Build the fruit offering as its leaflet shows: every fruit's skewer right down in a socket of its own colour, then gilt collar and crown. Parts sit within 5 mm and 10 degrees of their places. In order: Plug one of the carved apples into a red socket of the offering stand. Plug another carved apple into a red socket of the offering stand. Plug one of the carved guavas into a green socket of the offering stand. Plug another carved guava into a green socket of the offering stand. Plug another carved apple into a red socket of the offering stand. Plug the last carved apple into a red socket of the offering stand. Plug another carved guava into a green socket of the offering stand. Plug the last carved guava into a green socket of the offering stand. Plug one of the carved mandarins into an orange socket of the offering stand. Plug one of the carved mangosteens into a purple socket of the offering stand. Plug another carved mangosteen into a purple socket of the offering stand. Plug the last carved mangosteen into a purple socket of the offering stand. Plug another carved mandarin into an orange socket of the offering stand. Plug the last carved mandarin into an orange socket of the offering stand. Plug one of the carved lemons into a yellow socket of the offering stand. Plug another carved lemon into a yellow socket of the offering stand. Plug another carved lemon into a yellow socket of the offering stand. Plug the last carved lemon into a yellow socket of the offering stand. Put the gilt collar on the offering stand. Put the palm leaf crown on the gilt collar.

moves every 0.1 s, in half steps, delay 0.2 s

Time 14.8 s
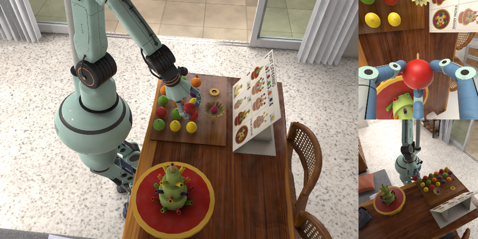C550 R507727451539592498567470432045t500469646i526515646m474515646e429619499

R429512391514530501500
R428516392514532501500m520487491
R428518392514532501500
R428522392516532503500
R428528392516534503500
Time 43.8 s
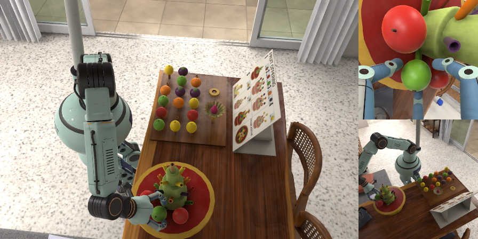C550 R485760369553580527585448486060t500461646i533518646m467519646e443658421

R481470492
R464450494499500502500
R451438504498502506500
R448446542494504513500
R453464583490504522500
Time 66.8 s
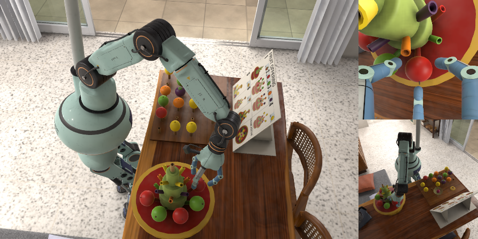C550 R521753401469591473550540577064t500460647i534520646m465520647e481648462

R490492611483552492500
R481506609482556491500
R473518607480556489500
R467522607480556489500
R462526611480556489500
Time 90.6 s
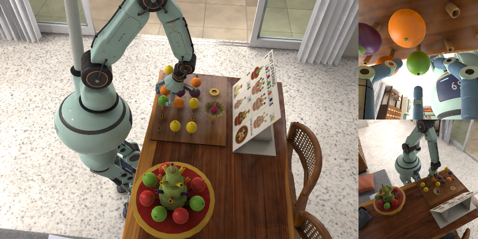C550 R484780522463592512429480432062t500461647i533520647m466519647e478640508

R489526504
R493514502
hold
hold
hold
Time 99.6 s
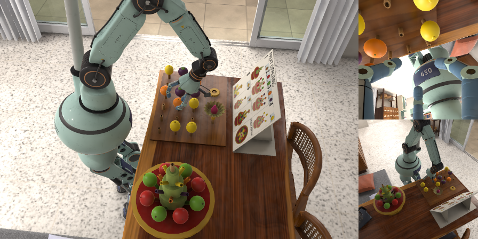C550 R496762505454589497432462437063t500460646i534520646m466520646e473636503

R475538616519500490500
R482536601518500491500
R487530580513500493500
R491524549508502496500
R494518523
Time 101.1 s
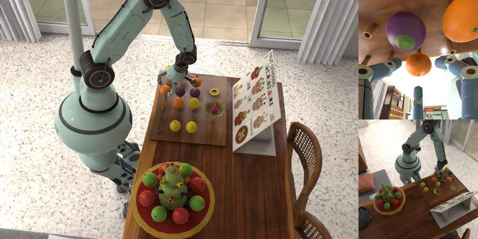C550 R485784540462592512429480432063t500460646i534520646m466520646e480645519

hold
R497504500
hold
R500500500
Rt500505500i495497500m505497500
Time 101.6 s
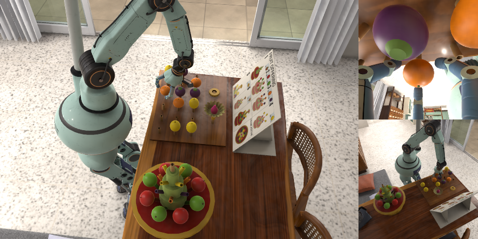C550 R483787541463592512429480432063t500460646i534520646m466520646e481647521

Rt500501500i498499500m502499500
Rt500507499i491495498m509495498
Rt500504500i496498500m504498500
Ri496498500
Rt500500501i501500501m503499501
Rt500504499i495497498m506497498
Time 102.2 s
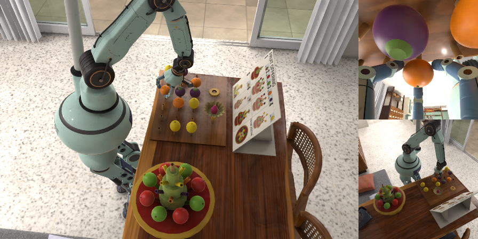C550 R483787541463592512429480432050t500466646i528516646m472516646e481647521

Rt500511497i486492495m514492495
Rt500517494i478488491m520488491
hold
R500498500i481489492
R500484500m520489491
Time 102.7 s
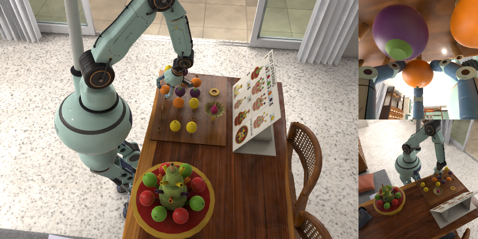C550 R483787541463592512429480432045t500468646i526515645m474515646e481647521

R500468500
R500452500
R501444496
R505450478498500499500
R509464454498502496500
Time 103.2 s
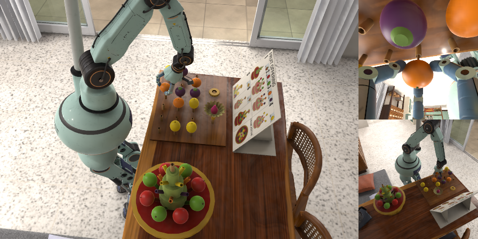C550 R483779541463592512429480432045t500468646i526515645m474515646e475640518

R516466426495504493500
R521460401492504491500
R524456391490506487500
R525456384490508484500
R523456382488508483500
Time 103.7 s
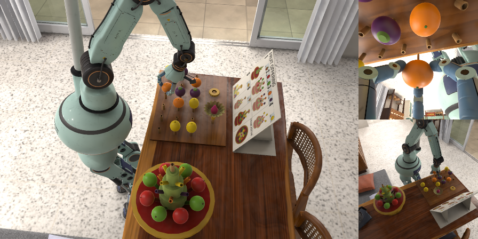C550 R488768523469595510426483435045t500469646i526515645m474515646e465631505

R522458384487508484500
R522458381487508484500
R518458383487508484500
R515458380488508483500
R509458378488508483500
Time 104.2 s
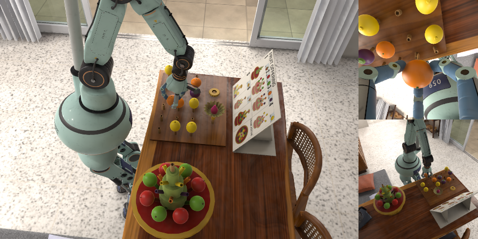C550 R495757491485599504419490443045t500469646i526515645m474515646e451624495

R501460378488508483500
R495462380488510480500
R485464379488510480500
R475466379488510480500
R463470380488510480500
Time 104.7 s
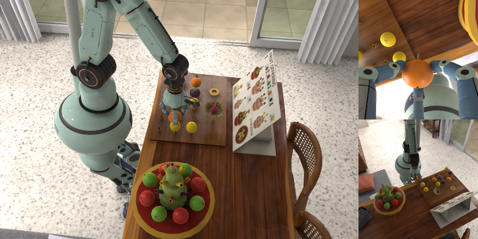C550 R496746458503600496413501451045t500469646i526515645m474515646e441621492

R455474384489510478500
R447478385489510478500
R440482387489510478500i481491492m519488491
R438486393491510480500
R441490401493510484500
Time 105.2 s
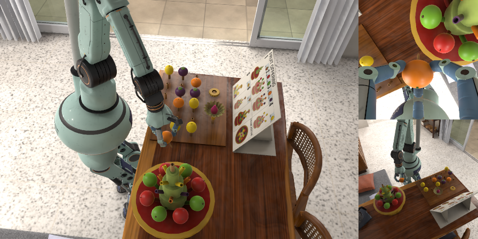C550 R485738426522597488410515459045t500469646i526515645m474515646e436620489

R455494422494506488500
R472500449495504493500
R489504473
R500508487
hold
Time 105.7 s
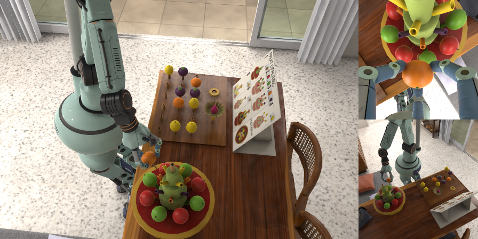C550 R474737406533593482410524463045t500469646i525515645m474515646e437621480

hold
hold
R507508495504498501500
R513516487509496502500
R515518484506496502500
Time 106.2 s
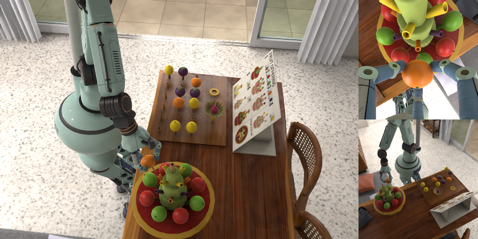C550 R474738405532593482410524463045t500469646i525515645m474515646e438622478

R514518489
R515518491
R515518491
R513516490
R509512492
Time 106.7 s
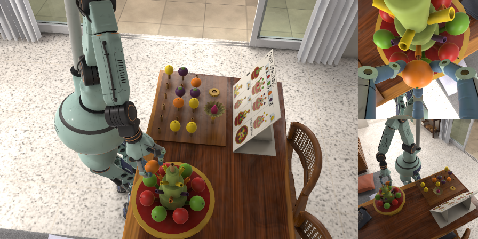C550 R478743402531594486411524462045t500469646i525515645m474515646e441624471

R505506497
R504504498
Ri482489492m520489491
hold
hold
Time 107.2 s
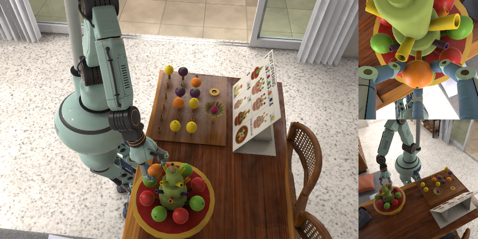C550 R480745400531594486411524462044t500469646i525515645m474515646e442625469

Rt500507498i491495497m510494497
Rt500499500i499500500m500499500
Rt500498500i502501500m498501500
Rt500496500i504502500m497502500
Rt500493500i507504500m494504500
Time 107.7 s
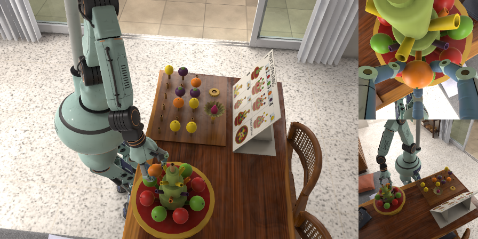C550 R480745400531594486411524462048t500467646i526516646m472516646e442625469

Ri507504501m494504501
Rt500496501
hold
R496492502
R492476504i501500500
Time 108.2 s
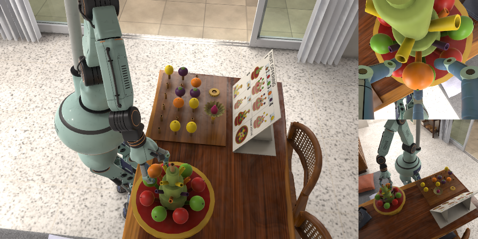C550 R481745400531594486411524462063t500460646i533520646m466520647e442625469

R488460511
R488446521500498500500
R498448547501494506500
R517462581498490512500
R535480606497486516500
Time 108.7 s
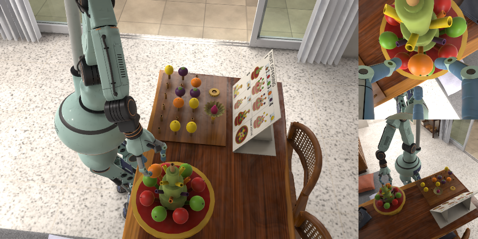C550 R478734406531594486411523460064t500460647i534520646m466520647e438621480

R544494618496480520500
R545506619498478522500
R545516619500478523500
R545524622502478523500
R544530621501478521500
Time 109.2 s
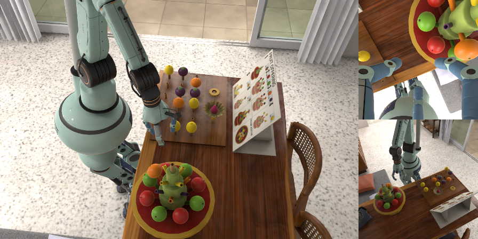C550 R488733437515598486417505445064t500460647i534520646m466520647e432619496

R543536622502476523500
R538542621504476521500
R534546620506478521500
R530548622506478521500
R528550621506478521500
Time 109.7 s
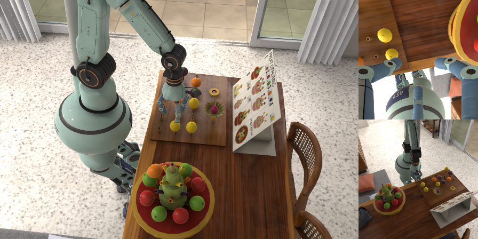C550 R498743470497599488431489429064t500460647i534520646m466520647e439621496

R524552620506478521500
R523554621509478520500
R520554622509480520500
R518554620509480520500
R518556620511478522500
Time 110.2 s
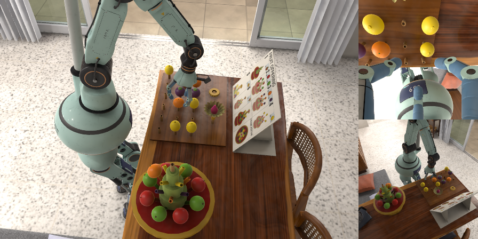C550 R503757502480597489450480416064t500460647i534520646m466520647e461628502

R517554619512480520500
R515554621512482520500
R513548608510484516500
R510540583508490512500
R504530555507494508500
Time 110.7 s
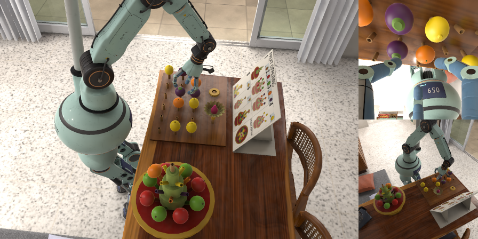C550 R507770533464593491470479407064t500460647i534520646m466520647e479643518

R500522526
R499512507
hold
R500502500
hold
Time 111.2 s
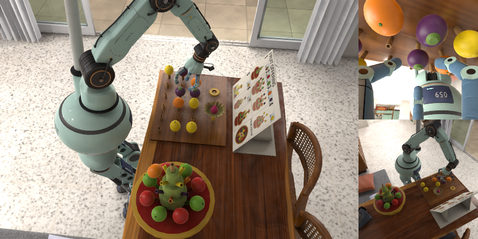C550 R507775540461592492473480406064t500460647i534520646m466520647e482648522

hold
R493516499
R487532497
R483544496
R481546498
R483538496
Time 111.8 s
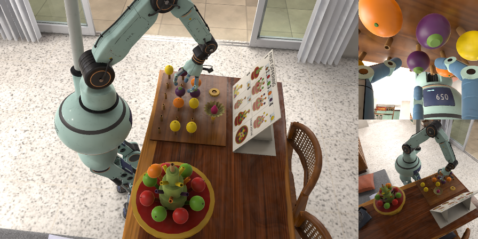C550 R505779540461592492473480406064t500460647i534520646m466520647e484651523

R487528497
R494514498
hold
hold
R500500500
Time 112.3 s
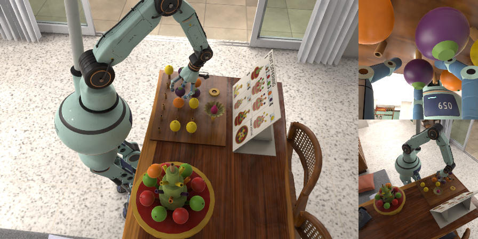C550 R502787539461592492473480406064t500460647i534520646m466520647e487654525

Rt500506500i495497500m506497500
Rt500502500i498499500m503498500
Rt500508498i491495498m510494497
Rt500505500i496498500m505497500
hold
Rt500499501i500500501m500500501
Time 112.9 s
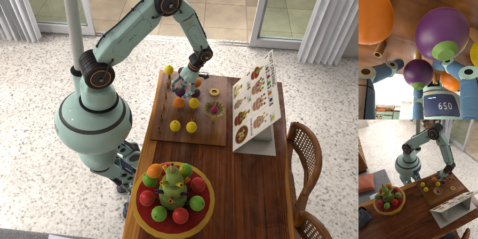C550 R502787539462592492473480406049t500467646i528516646m473516646e487654525

Rt500506498i491495497m509495496
Rt500513495i483490493m517490492
R500498500t500516494i479488491m521488490
R500484500m519489492
R500466500
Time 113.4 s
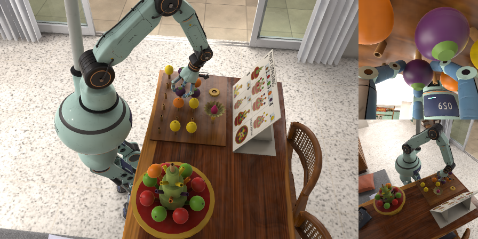C550 R502787539461592492473480406045t500469646i527515645m474514645e486654525

R501444498
R499424492501500498500i481490492
R491418464503500497500
R483424432502500494500
R477432407503500493500
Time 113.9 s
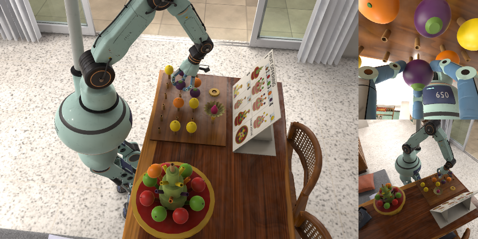C550 R501771536463593493473482406044t500469646i526515645m474514645e477642519

R473438393505500491500
R471444389504500488500
R471446386506500487500
R471448386506500487500
R472450385504500485500
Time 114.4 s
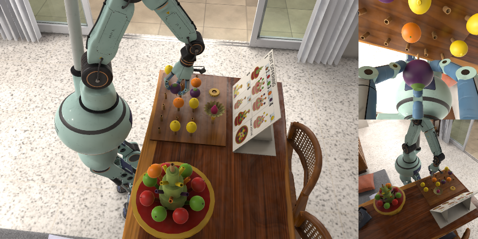C550 R495754508473596499470491405044t500469646i526515645m474514645e457626502

R472448385503502487500
R471448386504502488500
R470450385504500488500
R471450384503500487500
R469450382503500487500
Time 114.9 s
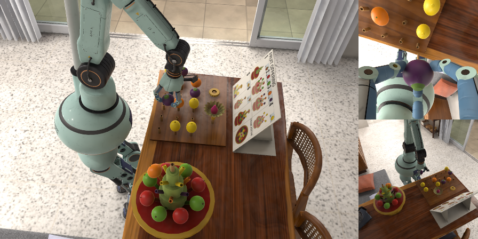C550 R488741478487599506469501405044t500469646i526515645m474514645e436620496

R471452384504500488500
R470454381504500488500
R470458378504500485500
R469464380504500485500
R469470380506500487500
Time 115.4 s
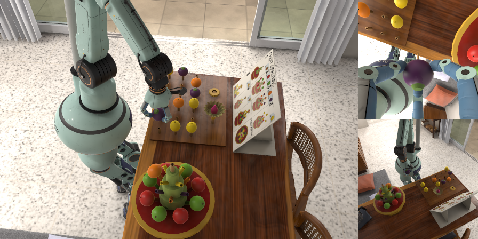C550 R481728446501599512469512406044t500469646i526515645m474514645e433620495

R469476377506502487500
R468484374506502487500
R468494371505500484500
R471504371505500484500
R472516372507502485500
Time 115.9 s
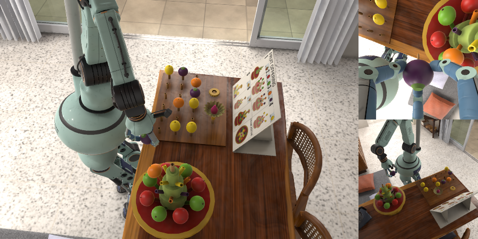C550 R473722413515597519471522407044t500469646i526515645m474514645e439622476

R477528376508502483500
R485542385505500484500
R495554398504500485500
R509556432502502491500
R519550467501502496500
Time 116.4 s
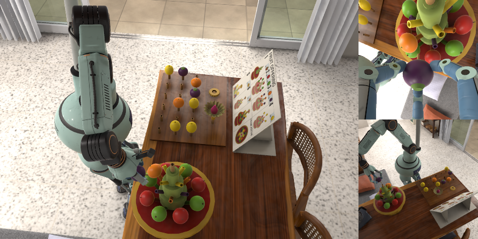C550 R469730382529592526474533409044t500469646i526515645m474514645e439635444

R519532492m520491492
R513516500
hold
hold
hold
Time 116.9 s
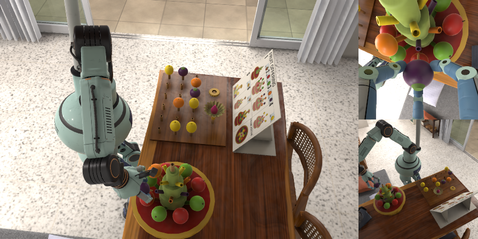C550 R472737378531592526474534410044t500470645i526515645m475515645e441640438

R507508503499500502500
R515518507
R517520508499500502500
R517520508
R518518507
R518518507
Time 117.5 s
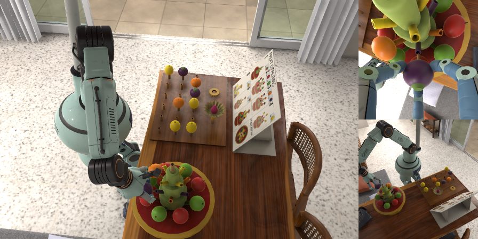C550 R475741379530592525474533409044t500470645i526515645m475515645e443640438

R513514506
R509512505
R507508503
hold
R502502501
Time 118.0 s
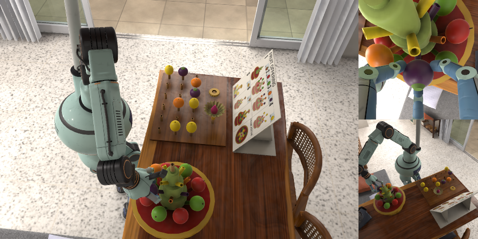C550 R479745381530592525474533409044t500470645i526515645m475515645e445641438

hold
Ri480491492m519489492
hold
Rt500510496i485493494m515492494
Rt500504499i495497499m505497499
Rt500499500i501500500m500501500
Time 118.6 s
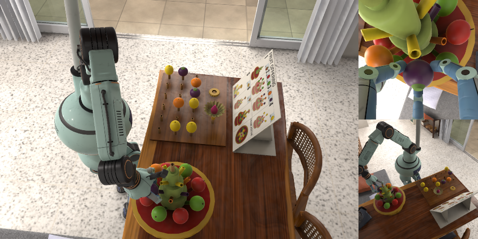C550 R479745381530592525474533409044t500470645i526516645m474515645e445641438

Rt500497500i503501500m498502500
Rt500495500i505502500m497502500
Rt500493500i506503500m494504500
Rt500495501i505503501m494503501
Rt500497501
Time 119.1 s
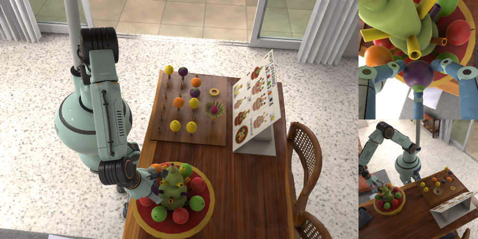C550 R479745381530592525474533409052t500466645i530517646m471517646e445641438

R498498499t500498501
R495484496
R491468492
R484450497499500502500
R480440512499500504500
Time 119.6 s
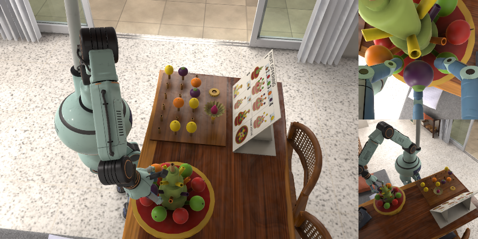C550 R478743381530592525474533409062t500461647i534519646m466519647e444641439

R481440552498498509500
R487450592494498513500
R497468618491498518500
R508484630491498521500
R517498632492498519500
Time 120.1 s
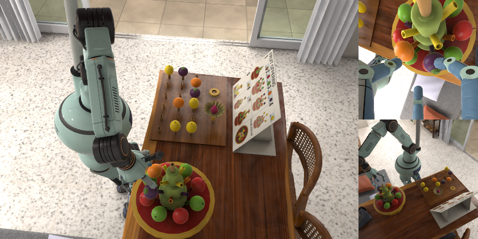C550 R474729394523595521472527408062t500461647i534519646m466519647e442628459

R522508631493500518500
R526516629495500516500
R529520629496498515500
R532526626496498515500
R534530626496500512500
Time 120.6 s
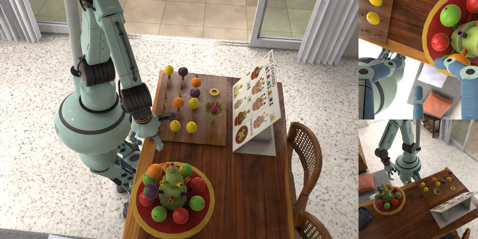C550 R478730429506599513469515406062t500461647i534519646m466519647e438621487

R537532623496500512500
R537534623497498510500
R539536624497498510500
R537538623497500510500
R537538623498500509500
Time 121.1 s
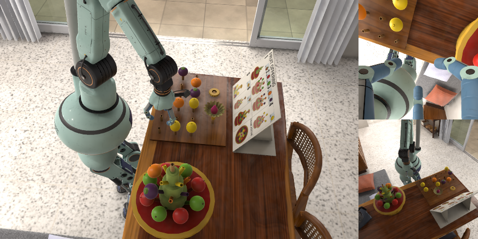C550 R487739463494600507469505405062t500461647i534519646m466519647e435620495

R537538623498500509500
R536540624500500510500
R537542625500500510500
R536540624498500509500
R536540627498500509500
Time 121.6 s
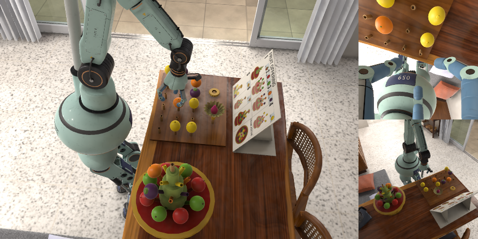C550 R495749496484599502469497405062t500461647i534519646m466519647e449623498

R533540627497500510500
R532542626497500510500
R530540628500500510500
R529540626498500512500
R526540627497500510500
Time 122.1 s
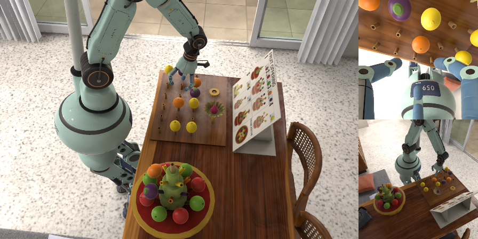C550 R503760529474597497471489405062t500461647i534519646m466519647e468634513

R525540628497500510500
R523538627498500509500
R520536624498500509500
R514532604499500507500
R508528579501500506500
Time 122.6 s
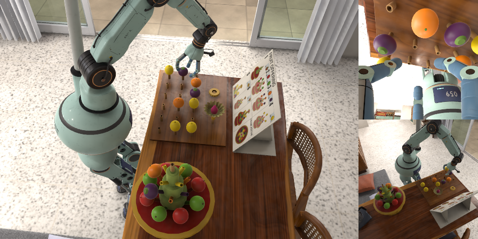C550 R509769563465593493473482405062t500461647i534519646m466519647e480653533

R503520544
R499514517502502501500
hold
hold
hold
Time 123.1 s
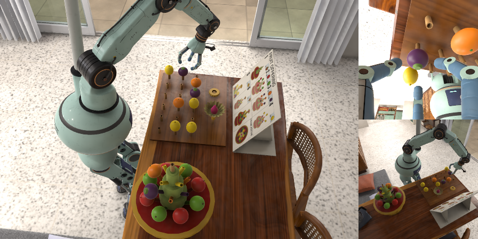C550 R510775577462592492473480406062t500461647i534519646m466519647e483661540

R494516498
R487534497
R481544498
R480546496
R484540497
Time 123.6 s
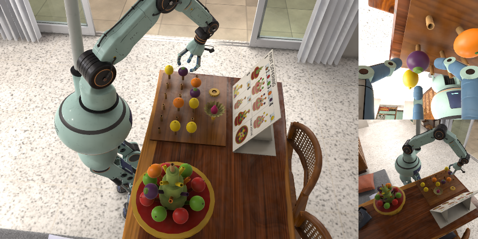C550 R508780577461592492473481406062t500461647i534519646m466519647e484663541

R488528498
R494514498
hold
hold
hold
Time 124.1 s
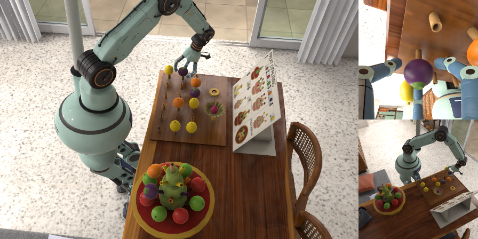C550 R505787576462592492473481406062t500461647i534519646m466519647e485665543

Rt500511500i491495500m510495500
Rt500504499i495497499m506497499
Rt500503500i497498500m504498500
Rt500505500i496498500m504497500
Rt500504500
Rt500505500i496498500
